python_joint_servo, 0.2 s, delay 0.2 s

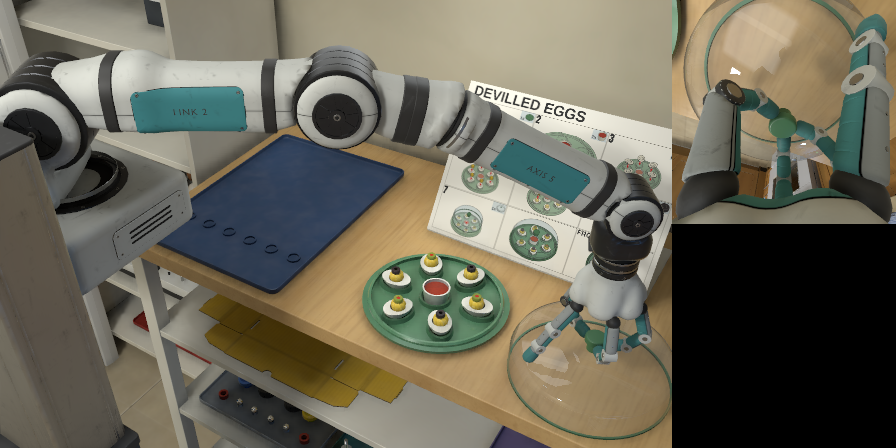R joints 58 82 37 0 61 57, 446 -619 67, 0 0 -100, -42 -91 0, 27, tips 0 -23 132, 102 -33 138, 12 17 132, -13 17 132, -102 -33 138. Torso joints 863. Base. Camera -402 -757 867, 66 47 -58, 56 -83 -4
arm.servo_j([1.013, 1.426, 0.653, 0.001, 1.059, 0.994])
arm.gripper.move(0.027)
arm.move_thumb(0.000, -0.023, 0.132)
arm.move_index(0.102, -0.033, 0.138)
arm.move_middle(0.012, 0.017, 0.132)
arm.move_ring(-0.013, 0.017, 0.132)
arm.move_little(-0.102, -0.033, 0.138)
torso.move(0.863)
base.move(0.000, 0.000, 0.000)

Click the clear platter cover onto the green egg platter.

arm.servo_j([1.008, 1.327, 0.773, 0.001, 1.038, 1.000])
arm.gripper.move(0.012)
arm.move_thumb(0.000, -0.020, 0.130)
arm.move_index(0.101, -0.032, 0.140)
arm.move_middle(0.010, 0.015, 0.130)
arm.move_ring(-0.010, 0.014, 0.130)
arm.move_little(-0.095, -0.031, 0.143)
